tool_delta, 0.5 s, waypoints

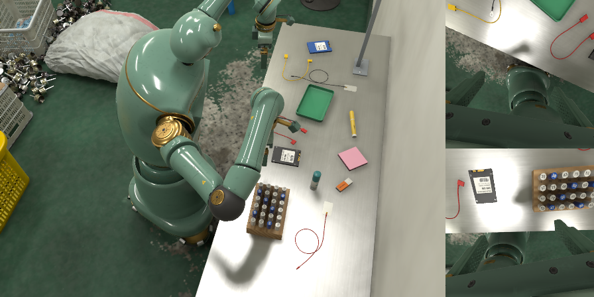R 78 1005 686, 0 100 0, -9 0 -100, 110. L 101 978 1077, 0 100 0, -8 0 -100, 110. Base. Camera 1206, -4 83 56, 100 5 0

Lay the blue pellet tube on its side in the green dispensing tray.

R500500500500500500500 L500501500500500500500 B505503504
